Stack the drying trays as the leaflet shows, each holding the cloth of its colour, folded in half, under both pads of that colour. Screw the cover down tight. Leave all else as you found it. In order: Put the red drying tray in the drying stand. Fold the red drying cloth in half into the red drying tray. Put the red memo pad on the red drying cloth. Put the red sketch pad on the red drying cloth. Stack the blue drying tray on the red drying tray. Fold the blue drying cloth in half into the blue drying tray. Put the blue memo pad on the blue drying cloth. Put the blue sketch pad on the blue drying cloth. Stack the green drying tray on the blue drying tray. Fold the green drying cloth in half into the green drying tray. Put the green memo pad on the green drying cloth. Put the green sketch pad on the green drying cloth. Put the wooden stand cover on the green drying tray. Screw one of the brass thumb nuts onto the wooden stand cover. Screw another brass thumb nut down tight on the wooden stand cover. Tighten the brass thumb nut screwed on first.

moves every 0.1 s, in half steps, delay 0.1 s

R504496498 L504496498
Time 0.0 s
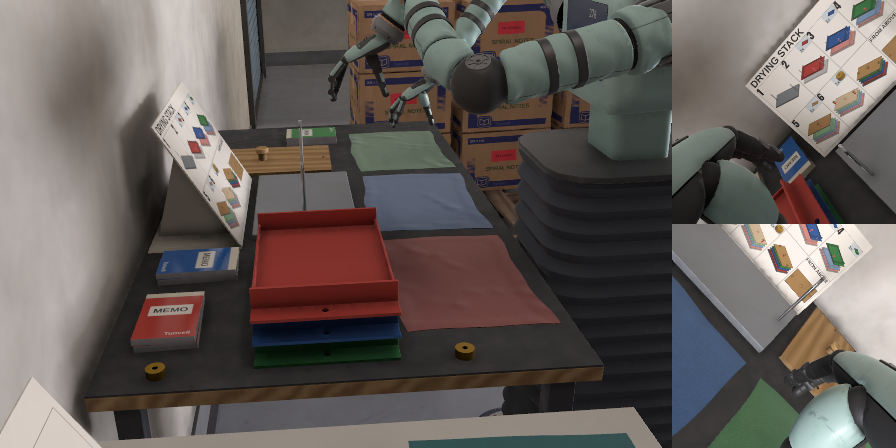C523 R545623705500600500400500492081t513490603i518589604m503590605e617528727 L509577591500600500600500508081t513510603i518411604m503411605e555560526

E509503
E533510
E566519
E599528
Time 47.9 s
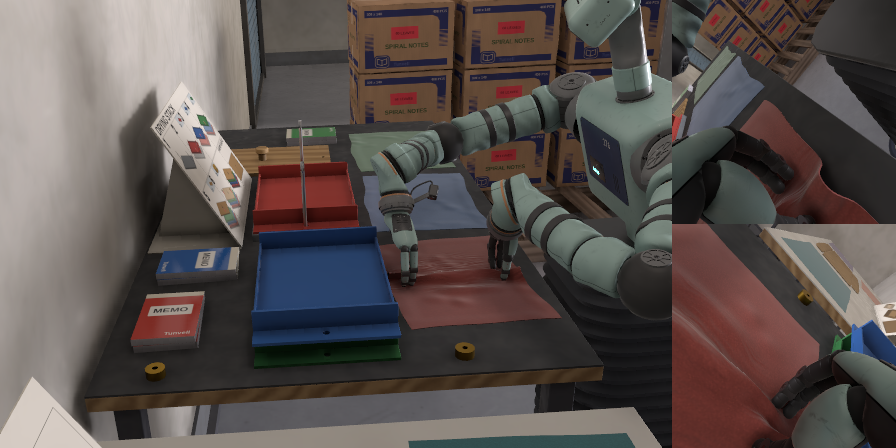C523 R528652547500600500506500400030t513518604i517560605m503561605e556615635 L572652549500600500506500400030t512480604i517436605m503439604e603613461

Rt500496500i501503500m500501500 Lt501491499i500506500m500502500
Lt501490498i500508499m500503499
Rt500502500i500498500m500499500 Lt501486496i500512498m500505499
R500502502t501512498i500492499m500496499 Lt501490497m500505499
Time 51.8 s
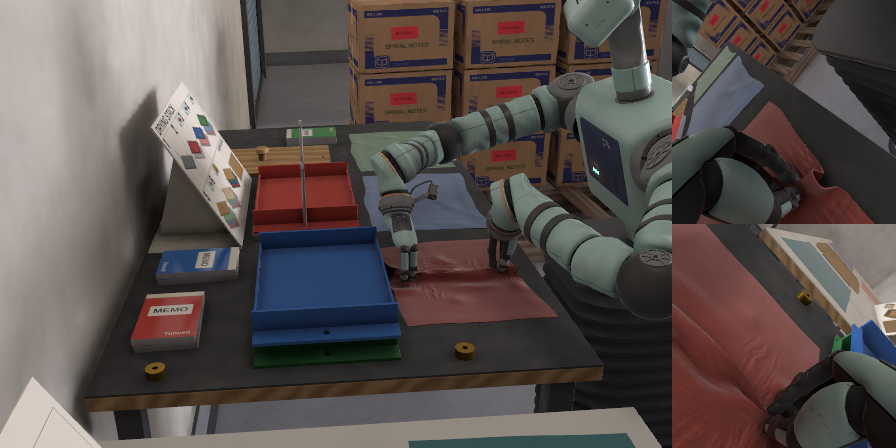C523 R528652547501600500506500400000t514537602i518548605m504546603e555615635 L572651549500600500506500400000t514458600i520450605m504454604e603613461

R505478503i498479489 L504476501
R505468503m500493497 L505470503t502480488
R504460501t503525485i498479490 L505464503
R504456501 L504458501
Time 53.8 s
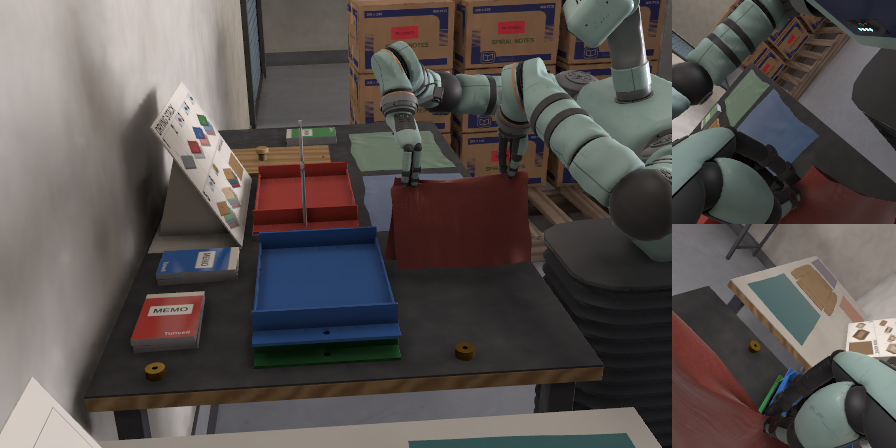C523 R529605547500600500506500400000t513538603i517547606m502544603e554587632 L574604550500600500506500400000t515458600i520450605m504454604e598585463

hold
hold
hold
hold
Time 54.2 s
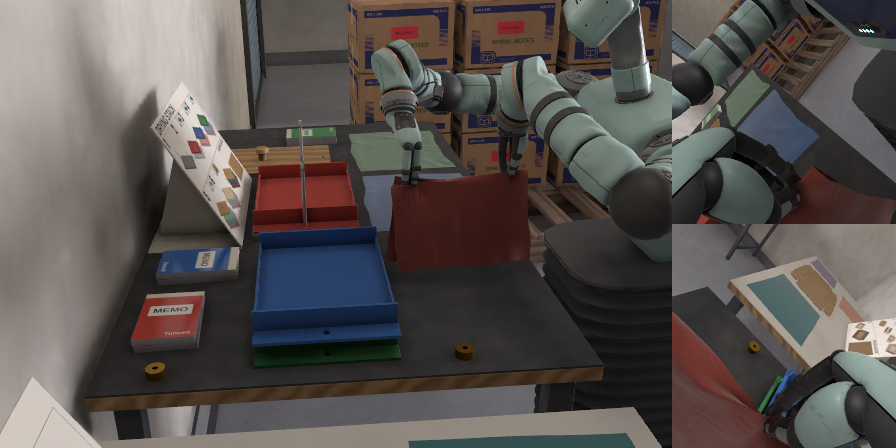C523 R529605547500600500506500400000t513538603i517547606m502544603e554586631 L573604550500600500506500400000t515458600i520450605m504454604e598585463

hold
hold
hold
hold
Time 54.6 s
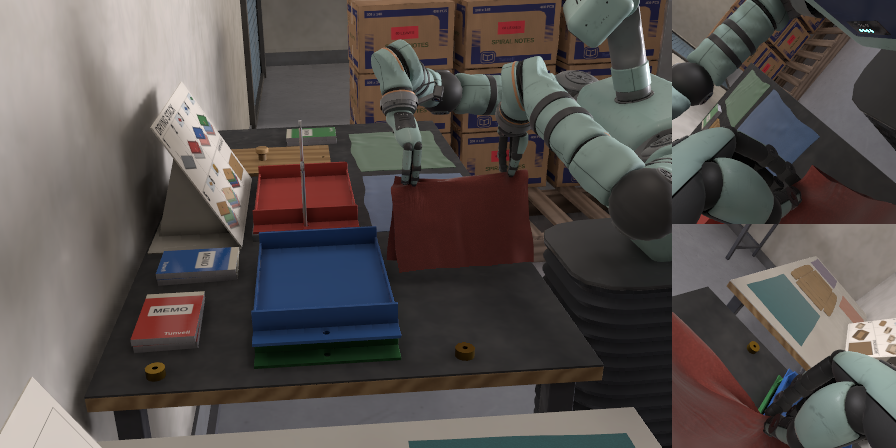C523 R529605547500600500506500400000t513538603i517547606m502544603e554586631 L573604550500600500506500400000t515458600i520450605m504454604e598585463

hold
hold
hold
hold
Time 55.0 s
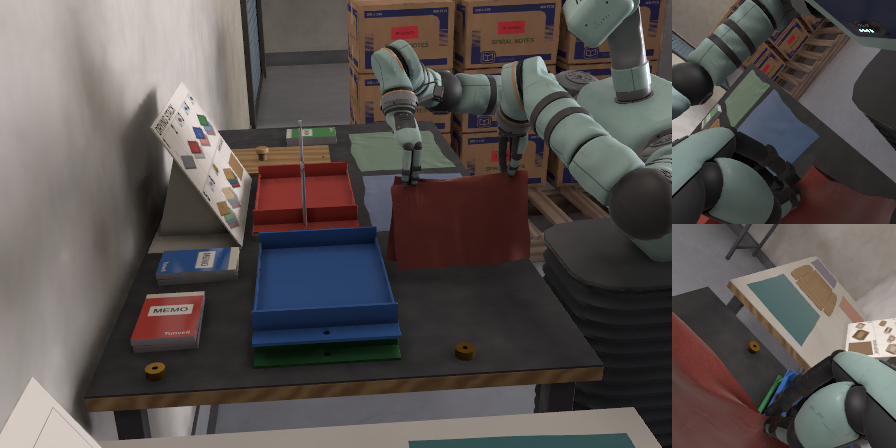C523 R529605547500600500506500400000t513538603i517547606m502544603e554586632 L573605550500600500506500400000t515458600i520450605m504454604e598585463

hold
hold
hold
hold
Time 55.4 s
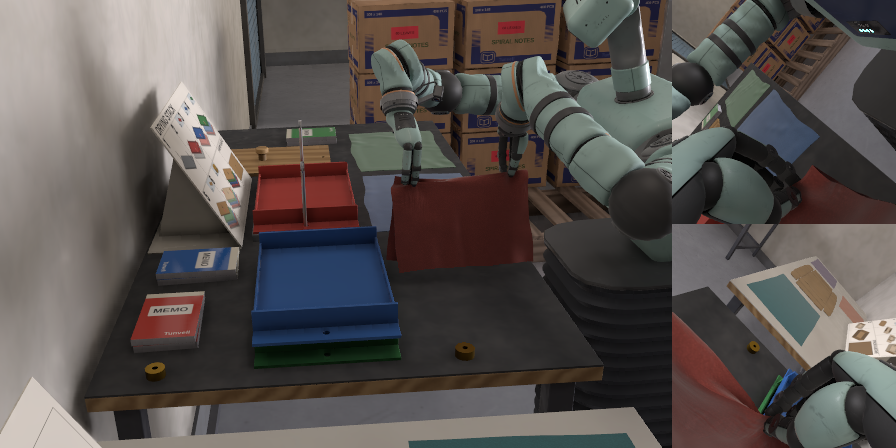C523 R529605547500600500506500400000t513538603i517547606m502544603e554586632 L573605550500600500506500400000t515458600i520450605m504454604e598585463

hold
hold
hold
hold
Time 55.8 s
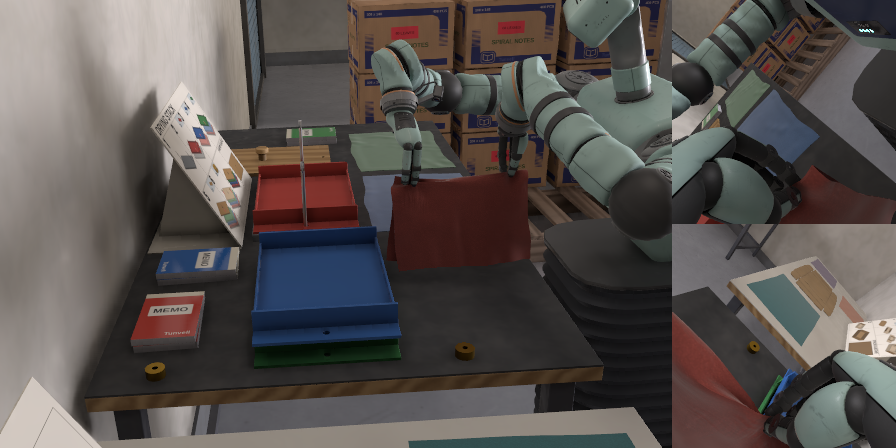C523 R529605547500600500506500400000t513538603i517547606m502544603e554586631 L573605550500600500506500400000t515458600i520450605m504454604e598585463

hold
hold
hold
hold
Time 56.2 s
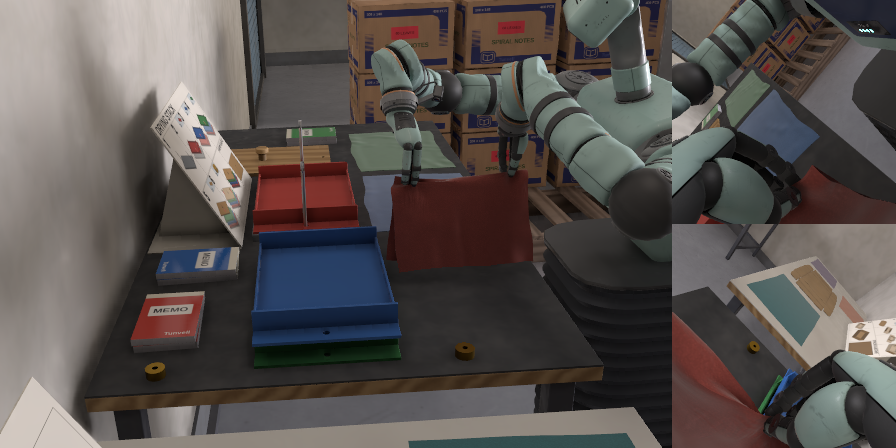C523 R529605547500600500506500400000t513538603i517547606m502544603e554586631 L573605550500600500506500400000t515458600i520450605m504454604e598585463

R502496508498504500500 L503496503498502500500
R501496514498506500500 L501496504496506501500
R501494520496510501500 L499494504494510501500
R500492529494514501500 L499492506490514500500
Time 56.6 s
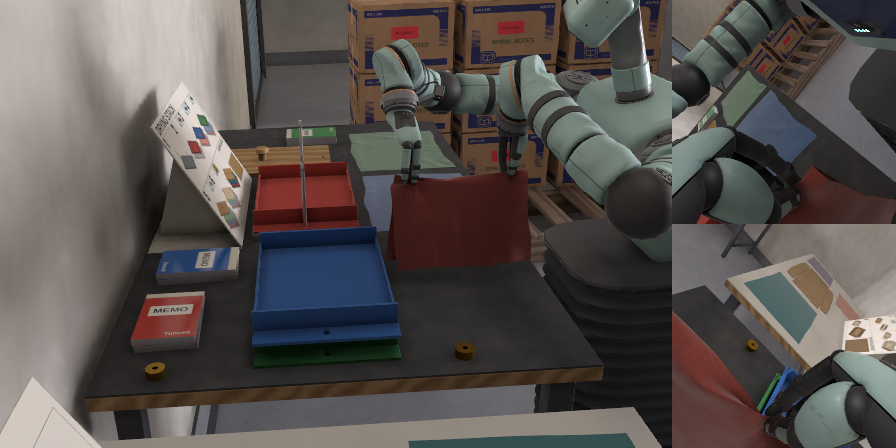C523 R529604549500600499501499400000t513538603i517547606m502544603e553587635 L573604550499600498501498400000t515458600i520450605m504454604e596585465

R502490534494518501500 L499490506488518501500
R501488539494522501500i499477488 L499488506488520501500
R501488541492522500500 L499490506486522501500
R501490541492522500500 L497490507486522503500
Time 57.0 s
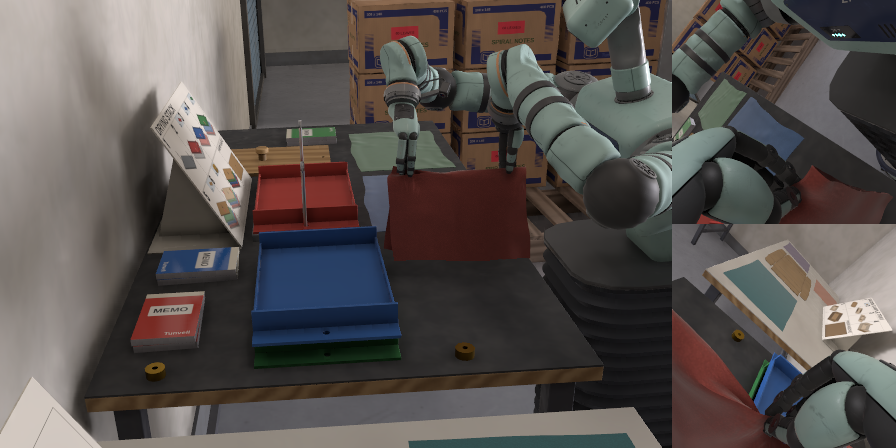C523 R529603557498600493485493401000t513538603i517547606m502544603e553587647 L572603550498599488486488402000t514458600i520450605m504454604e590582470

R501490541494522501500 L496490509486522503500
R503492542494522501500 L496492509486522503500
R503492542494522501500 L494492512487522505500
R503490542494522501500 L492492512489522505500
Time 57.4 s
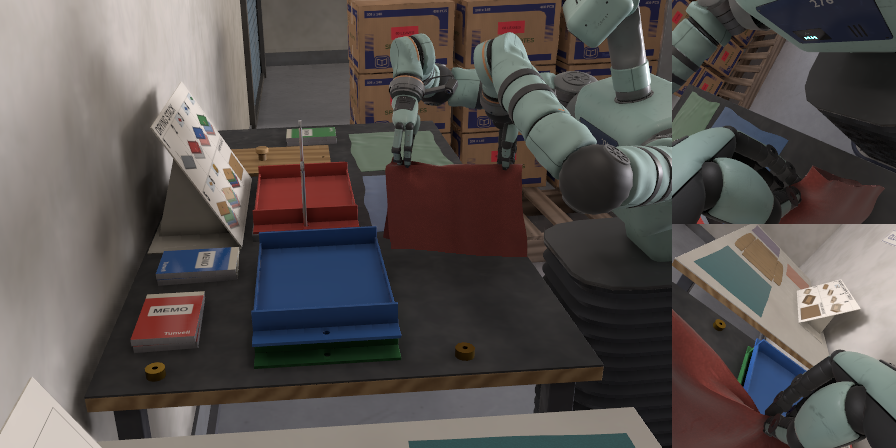C523 R529601566496599489469488406000t513538603i517547606m502544603e554587658 L571601552493597479470478407000t514458600i520450605m504454604e584580476

R505492542494522501500 L492492512489522505500
R505494542495522503500 L492492510489522507500
R505492542495522503500 L492494510487522507500
R507492541494522501500 L492494510487522507500e487476525
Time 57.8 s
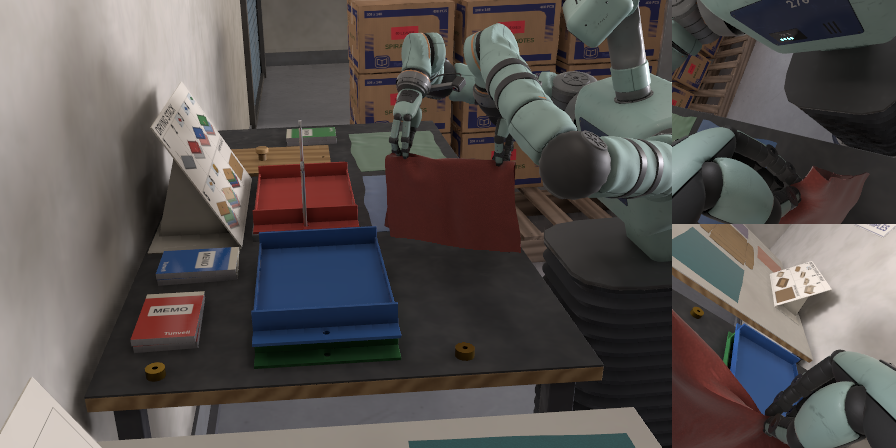C523 R529600575491599485453483413000t513538603i517547606m502543603e557586669 L568600554485595472456468416000t514458600i520450605m504454604e579577483

R509494539494522501500 L492494512489522507500e499458521
R508494537497522503500e510498518 L492494512491522506500e504452520
R510492537497522505500e519488537 L492494510490524508500e501458522
R513494538495522505500 L490494510490522508500e495474524
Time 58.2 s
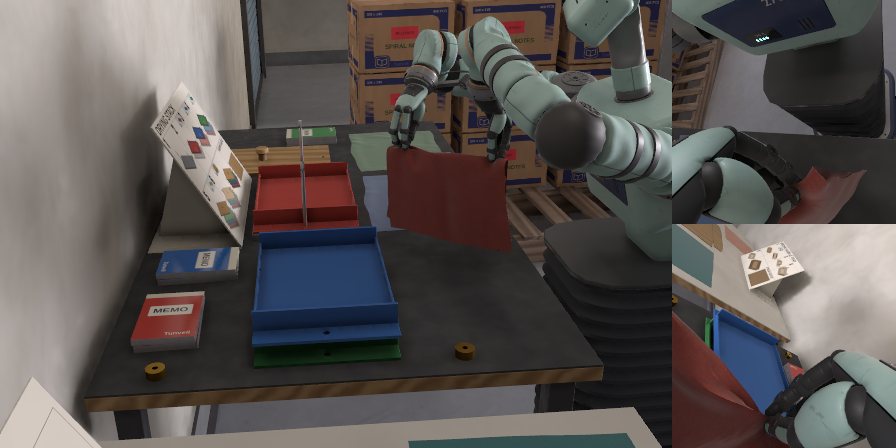C523 R531599583486598484440479423000t513538603i517547606m502543603e561584678 L565600556475591468444459428000t514457600i520450605m504454604e579567487

R513494538495522503500 L491492512492522508500e491484525
R510496537495522503500 L490494510492522508500
R512496534497522503500 L488496511492522510500
R513494532497522505500 L488496511492522512500
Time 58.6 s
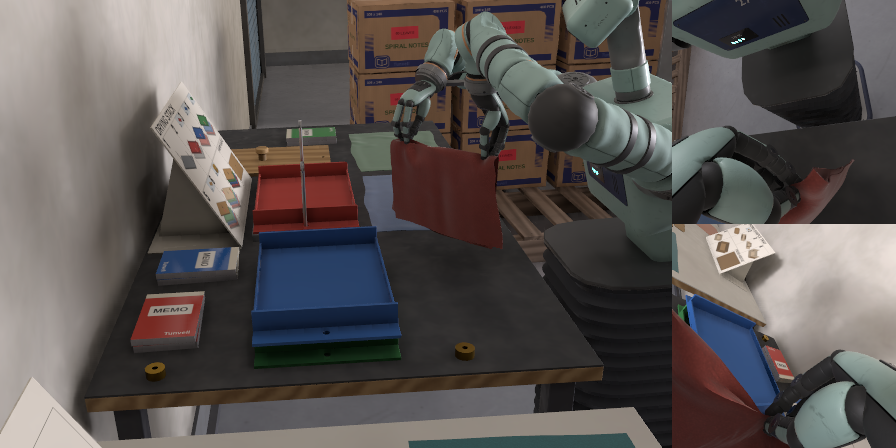C523 R532599591481597482428474436000t513538603i517547606m502543603e566582685 L562599559464587467436451441000t514457600i520450605m504454604e577564493

R513494532497522505500 L490496510492522512500
R513496532497522505500 L489496513492522512500
R513496532497522505500 L487496513492522512500
R515496529497522505500 L487498513492522510500
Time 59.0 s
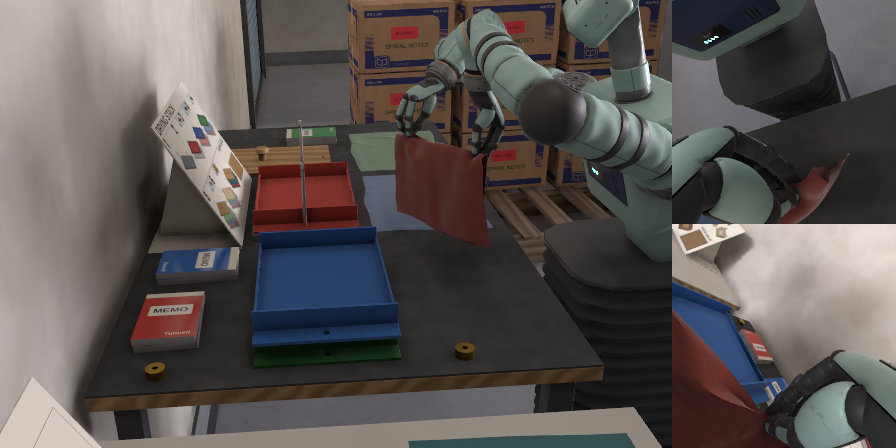C523 R535598599474595483420469449000t513538603i517547606m502543603e571579690 L558598562451582470431442456000t514457600i520450605m504453604e575563498

R514496526497520505500 L488498509494520510500
R511496522499516504500 L492496508496518509500
R507496515498512502500 L495496505495512507500
R506498509500508502500 L498498502497506505500
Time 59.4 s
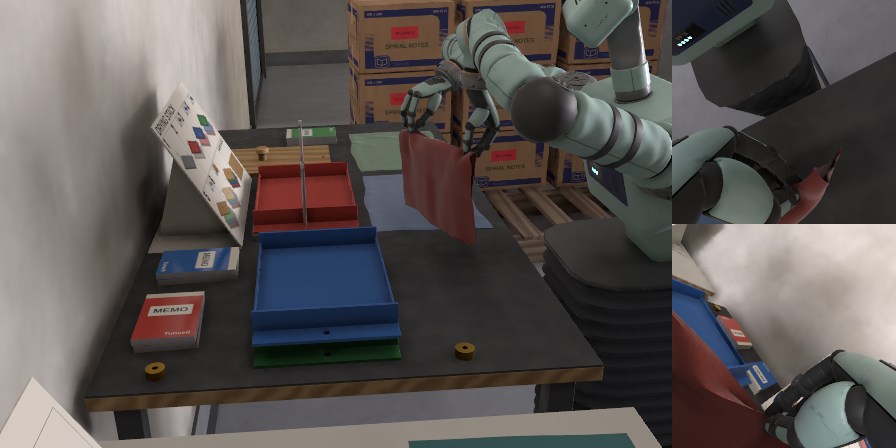C523 R537598604469594485415465461000t513538603i517547606m502543603e574577693 L555598564442577473430436467000t514457600i520450605m504453604e573563501

L500498500498504502500
hold
hold
hold
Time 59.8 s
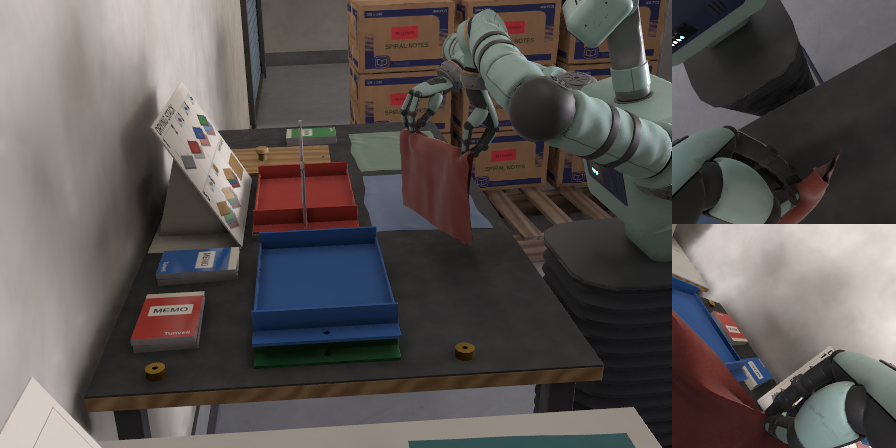C523 R537598604468594486414465462000t513538603i517547606m502543603e574577693 L555598564441576473430435469000t514457600i520450605m504453604e573563501

hold
R504496499
R503496497 L503498497
hold
R503498497 L503496497
hold
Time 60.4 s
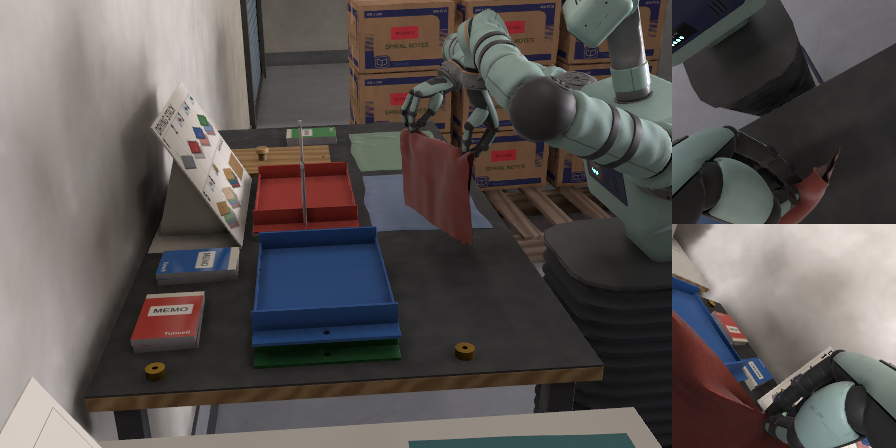C523 R537599604468594486414465462000t513538603i517547606m502543603e574577693 L555598564441576473430436469000t514457600i520450605m504453604e573563501

hold
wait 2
B502499498
B510496490
B521492477
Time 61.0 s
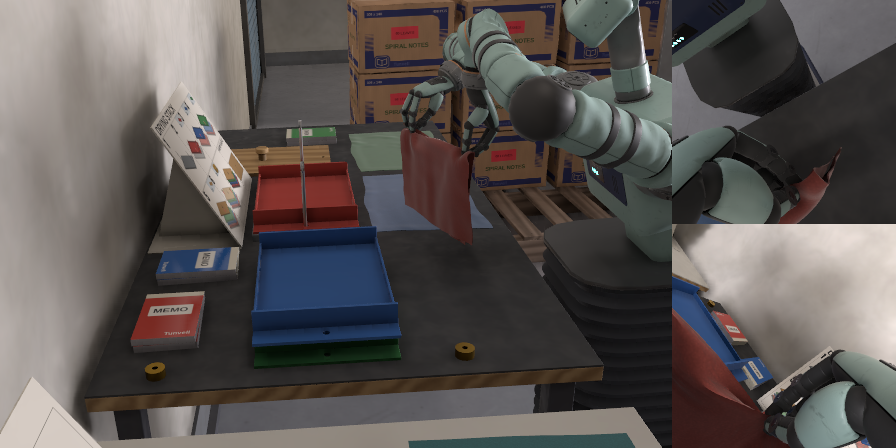C523 R537598605468594487414465463000t513538603i517547606m502543603e573577695 L554598565440576474430435470000t514457600i520450605m504453604e570563503

B533487464
B543482455
R494500508498500499500 B550479448
B552478444
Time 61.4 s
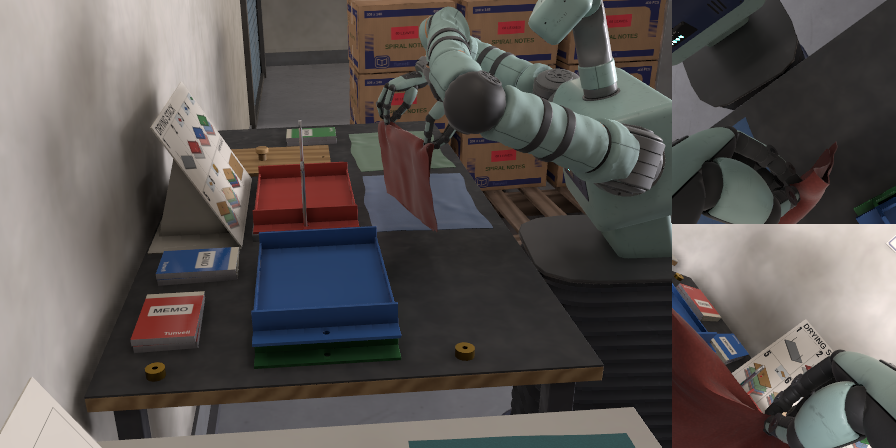C523 R520599629467594491410466474000t514538603i517547606m502543603e570577712 L532598586438577482426436479000t514457600i520450605m504453604e541564522

B552478444
B549479447
B542482454
R505496497 B533486464
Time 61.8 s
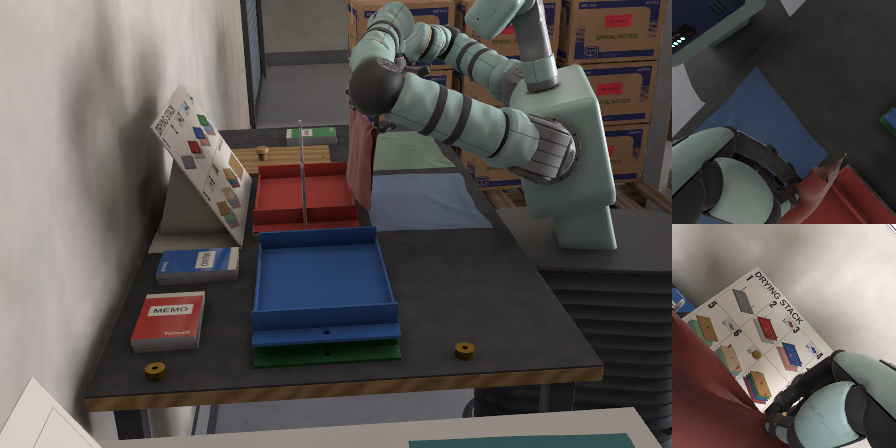C523 R507599660466594495407465489000t514539603i517547606m502543603e570576733 L512598616436577492424436492000t514457600i520451605m504453604e511563550

B522491477
L506496491 B509497490
hold
hold
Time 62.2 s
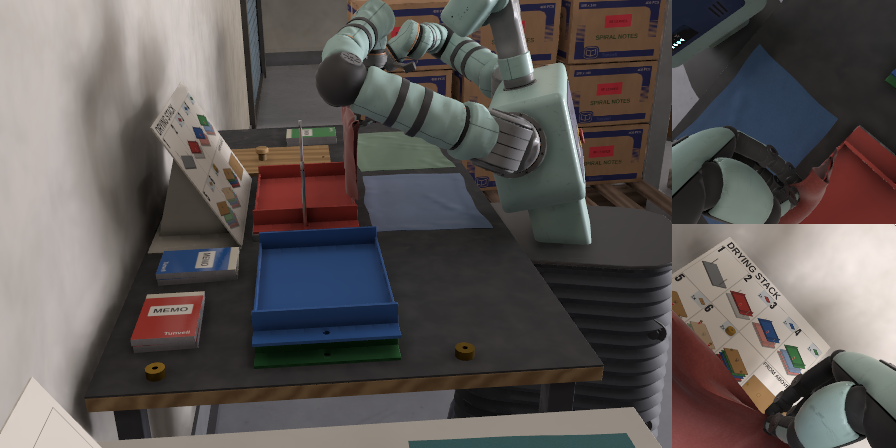C523 R505598668465594497406465493000t514539603i517547606m502543603e570576738 L508598623436576495424435495000t514457600i520451605m504453604e504563558

hold
hold
hold
hold
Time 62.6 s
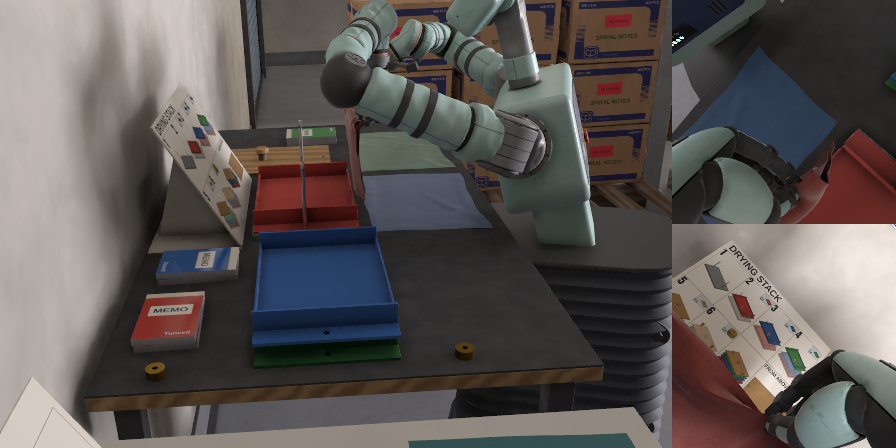C523 R505599667466594497406465493000t514539603i517547606m502543603e570577738 L508598623436577495424436495000t514457600i520451605m504453604e504564558

hold
hold
hold
hold
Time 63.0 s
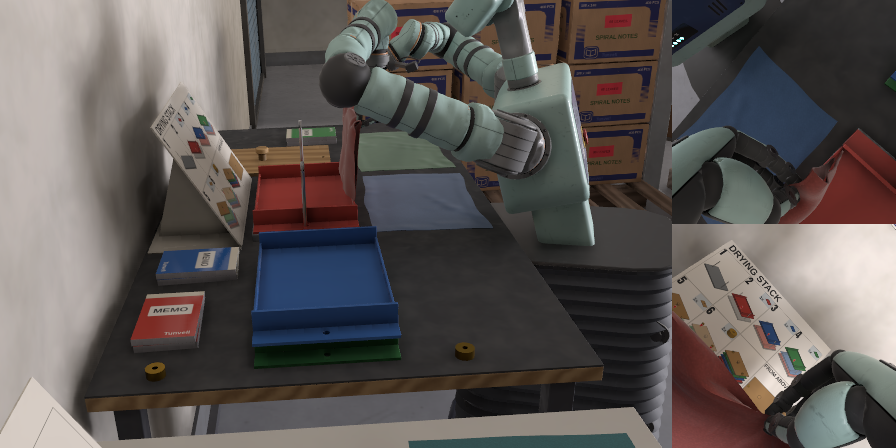C523 R505598667465594497407465493000t514539603i517547606m502543603e570577738 L508598623436576495424435495000t514457600i520451605m504453604e504563558

hold
hold
hold
hold
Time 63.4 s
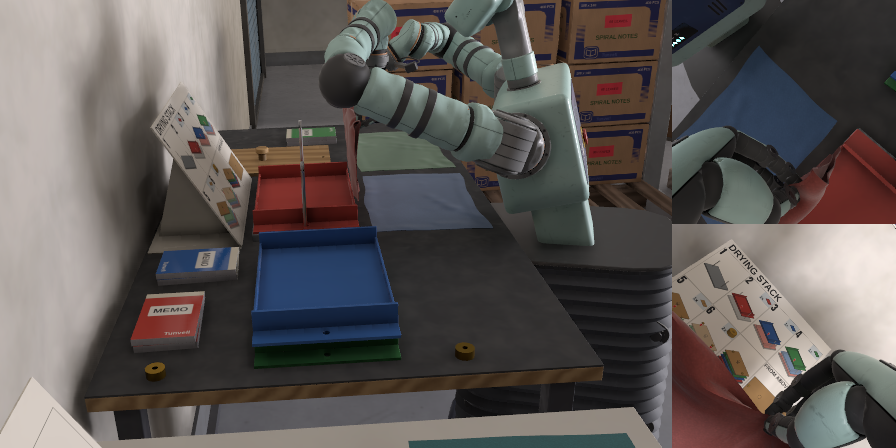C523 R505598667465594497406465493000t514539603i517547606m502543603e570577738 L508598623436576495424436495000t514457600i520451605m504453604e504563558

hold
hold
hold
hold
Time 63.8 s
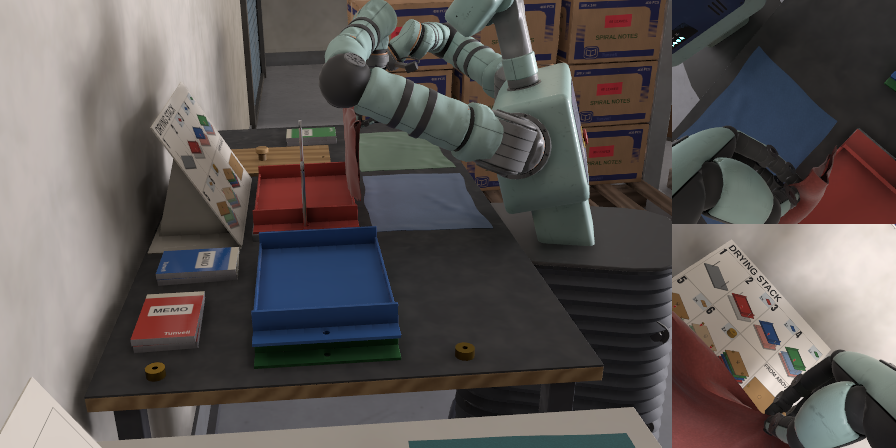C523 R505598667465594497406465493000t514539603i517547606m502543603e570577738 L508598623436576495424435495000t514457600i520451605m504453604e504563558

hold
hold
hold
hold
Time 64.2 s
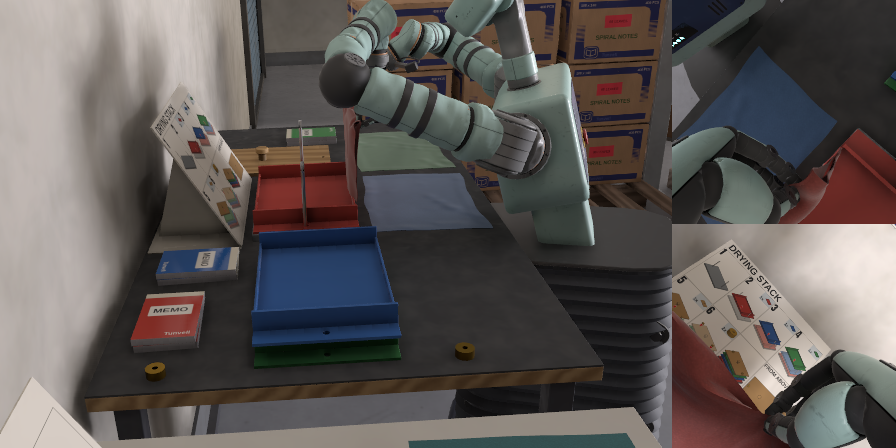C523 R505598667465594497406465493000t514539603i517547606m502543603e570577738 L508598623436576495424435495000t514457600i520451605m504453604e504563558

hold
hold
hold
hold
